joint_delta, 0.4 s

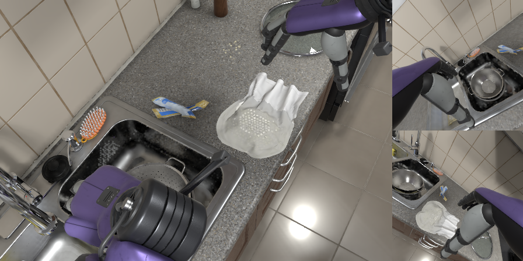R joints 51 77 -11 119 78 -95 30, 629 -612 1168, 0 0 -100, 100 0 0, 168, tips 26 -18 216, 37 182 218, 7 183 219, -22 184 213, -49 181 180. L joints 105 7 -76 91 63 -99 78, 760 -84 1167, 0 0 -100, -100 0 0, 168, tips 26 19 216, 37 -182 218, 7 -183 219, -22 -184 213, -49 -181 180. Torso joints 413. Camera 460 16 1902, 36 -39 -85, -84 -54 -10

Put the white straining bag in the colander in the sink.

R493497496495492508495485t500512501i500485501m500488500r500488500l500491505 L499505501506501499500500
